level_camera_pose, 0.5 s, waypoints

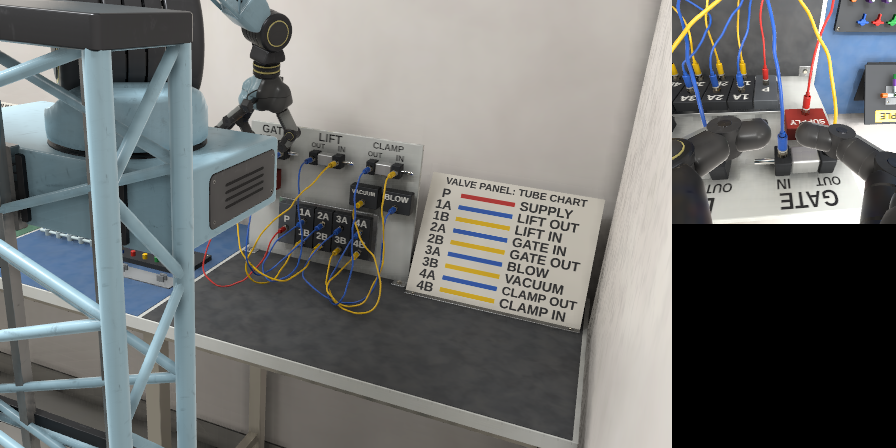R -140 360 1475, 0 97 23, -91 -9 40, 20, tips 0 -23 157, 30 125 157, 0 20 160, -30 125 157. Camera 1528, 2 34 94, 100 -6 0
R465590619500597523409491540020t500500500i500500500m500500500r500500500

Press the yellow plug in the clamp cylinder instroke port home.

R473571592512591540408494540053t500482506m500518506
